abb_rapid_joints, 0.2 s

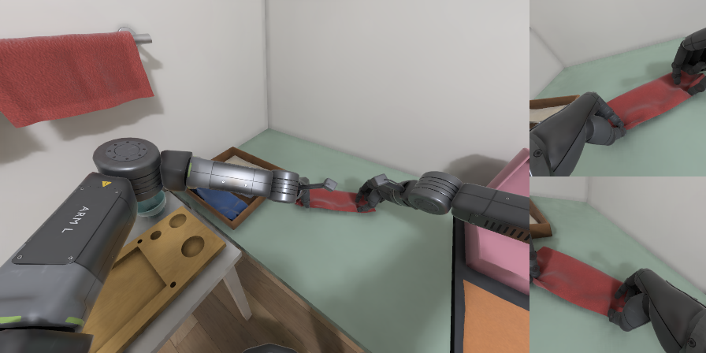R joints 106 52 -110 100 65 -38 66, 599 -199 795, 1 30 -95, 100 2 2, 12, tips 15 27 124, 15 65 125, 6 44 75, -10 40 66, -22 39 60. L joints 104 21 -107 98 47 -55 102, 575 -30 796, 5 -30 -95, -100 1 -6, 0, tips 16 -38 125, 16 -52 126, 7 -45 63, -10 -43 56, -22 -42 51. Torso joints 174. Base. Head 12 32. Camera 171 17 1262, 73 17 -66, 20 -98 -4
T_ROB_R: MoveAbsJ [105.6,52.3,-109.6,99.5,64.9,-38.3,66.3], vmax, fine, tool0;
T_ROB_R: g_MoveTo 12.0;
T_ROB_R: Set_thumb [15.2,27.5,123.9];
T_ROB_R: Set_index [15.2,65.1,125.0];
T_ROB_R: Set_middle [6.2,43.7,74.7];
T_ROB_R: Set_ring [-9.9,40.0,66.5];
T_ROB_R: Set_little [-21.7,39.0,60.0];
T_ROB_L: MoveAbsJ [103.9,20.9,-107.5,98.2,47.0,-54.9,101.8], vmax, fine, tool0;
T_ROB_L: g_MoveTo 0.0;
T_ROB_L: Set_thumb [15.9,-38.1,125.4];
T_ROB_L: Set_index [16.4,-52.3,125.8];
T_ROB_L: Set_middle [6.5,-44.7,62.7];
T_ROB_L: Set_ring [-10.0,-43.0,55.9];
T_ROB_L: Set_little [-21.8,-41.9,51.1];
Set_torso [174.0];
Set_base [0.0,0.0,0.0];
Set_head [11.6,31.5];

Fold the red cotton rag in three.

T_ROB_R: MoveAbsJ [105.4,52.2,-109.7,99.4,64.8,-38.3,66.3], vmax, fine, tool0;
T_ROB_R: g_MoveTo 6.6;
T_ROB_R: Set_thumb [15.3,33.6,123.0];
T_ROB_R: Set_index [15.5,59.3,124.0];
T_ROB_R: Set_middle [6.2,43.7,72.7];
T_ROB_R: Set_ring [-9.9,40.0,64.5];
T_ROB_R: Set_little [-20.7,39.0,58.0];
T_ROB_L: MoveAbsJ [103.7,20.8,-107.6,98.1,47.1,-54.9,101.7], vmax, fine, tool0;
T_ROB_L: Set_thumb [16.5,-54.0,120.0];
T_ROB_L: Set_index [19.1,-39.2,120.3];
T_ROB_L: Set_middle [6.6,-44.7,63.1];
T_ROB_L: Set_ring [-9.9,-42.6,55.9];
T_ROB_L: Set_little [-21.4,-41.7,51.3];
Set_base [0.1,0.1,0.0];
